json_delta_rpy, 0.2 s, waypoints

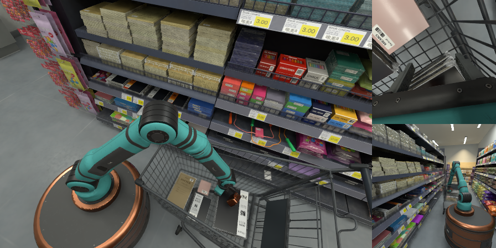R 435 -639 404, 0 0 -100, 98 -19 0, 85. Base. Camera -10 -597 1497, 57 29 -76, 50 -87 4

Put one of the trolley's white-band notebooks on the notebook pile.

{"arm": {"position": {"x": -16.1, "y": -12.0, "z": -0.5}, "grip": 0.77}, "base": {"forward": 0.0, "left": -0.1, "turn_left": 0.0}}
